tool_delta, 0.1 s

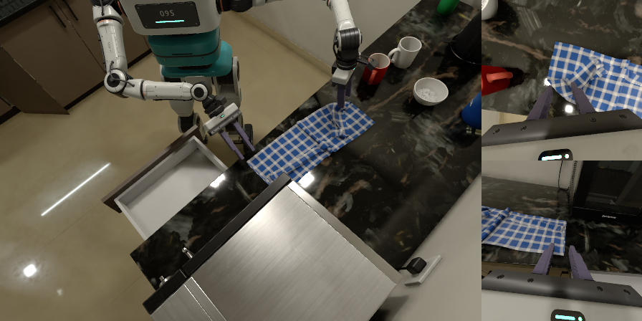R -63 936 497, 53 57 -63, -76 0 -65, 38. L 304 924 699, 15 98 -9, -51 0 -86, 48. Camera 1900, -8 89 44, 100 9 0

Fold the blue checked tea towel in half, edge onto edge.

R500500502500500500500 L500501500500501500500
